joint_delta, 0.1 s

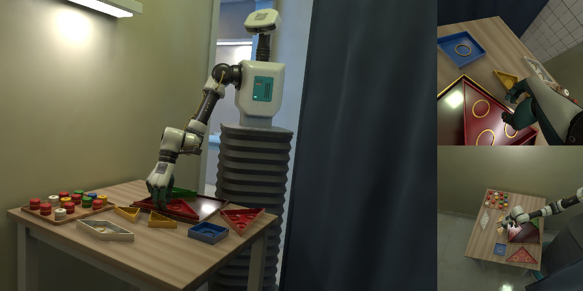R joints 9 21 93 12 -79 24, 451 -377 849, -20 9 -98, 90 -38 -22, 25, tips 15 25 124, 24 65 125, 6 66 125, -10 42 59, -22 39 53. Torso joints 426. Base. Camera 1516 -314 1206, -99 9 -14, 8 99 9

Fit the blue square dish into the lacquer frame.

R559452488442458506502t500500500i500503500m500503500r500498505l501500503 B500500500
